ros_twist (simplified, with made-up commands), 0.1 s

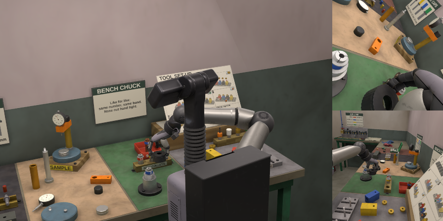R 437 -100 103, 0 0 -100, 79 61 0, 44, tips 13 11 105, 20 68 106, 5 68 105, -8 34 49. Base. Camera -962 700 867, 81 -48 -34, -53 -85 -4

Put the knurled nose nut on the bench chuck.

twist: {linear: {x: -0.083, y: 0.137, z: 0.036}, angular: {x: 0.01, y: 0.00, z: 0.62}}
gripper: {position: 0.030}
thumb: {thumb_x: 0.000, thumb_y: 0.000, thumb_z: 0.000}
index: {index_x: 0.000, index_y: 0.000, index_z: 0.000}
middle: {middle_x: 0.000, middle_y: 0.000, middle_z: 0.000}
ring: {ring_x: 0.000, ring_y: 0.000, ring_z: 0.000}
cmd_vel: {linear: {x: 0.000, y: 0.000}, angular: {z: 0.00}}
